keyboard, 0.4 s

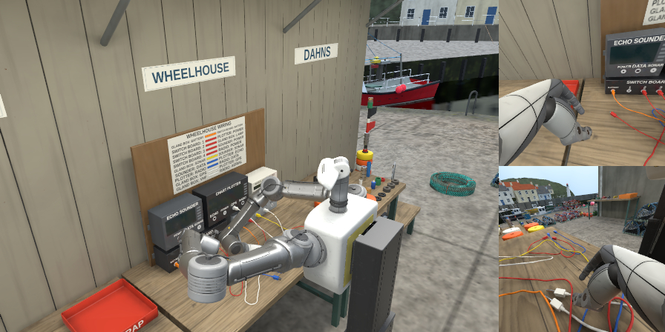R 22 1107 1487, 9 77 64, 99 0 -14, 16, tips 15 28 134, 17 74 136, 7 47 80, -11 43 71. L -246 915 1162, 12 91 41, 96 -1 -27, 16, tips 15 -28 134, 16 -74 136, 6 -47 80, -11 -43 71. Base. Camera 1168, -1 38 92, 100 3 0

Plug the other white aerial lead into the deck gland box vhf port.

R> d6 f11 w34 q3 x9 thumb 1 11 -2 index 1 -12 -2 middle 0 0 -2 ring 0 1 -1 L> x1
